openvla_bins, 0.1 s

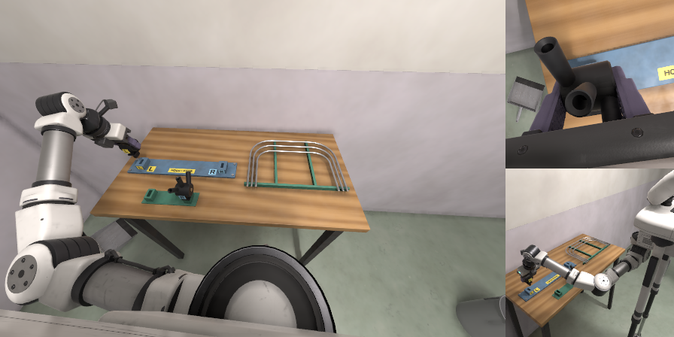R -459 -87 629, 4 27 96, 100 4 -5, 48. Base. Camera 549, 0 -65 -76

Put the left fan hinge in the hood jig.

128 127 128 128 128 128 70 128 128 128
